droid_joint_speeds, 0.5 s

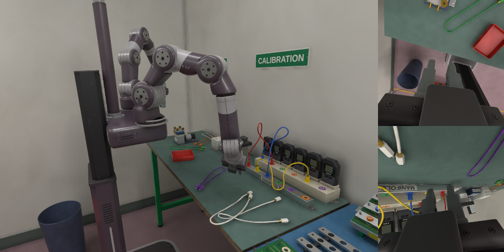R joints 46 37 56 81 82 43 18, 386 -310 100, 48 48 -73, -62 78 11, 23. L joints 42 5 24 114 0 36 -36, 294 395 304, 0 0 -100, 10 -99 0, 23. Torso joints 824. Base. Camera -150 -1020 533, 40 88 -25, 91 -42 -5

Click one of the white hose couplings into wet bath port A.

[0.32, 0.07, 0.51, -0.36, 0.86, 0.22, -0.57, 0.76, 0.00, 0.01, -0.04, 0.02, 0.00, 0.01, 0.00, 0.76, -0.004, 0.000, 0.000, 0.000]
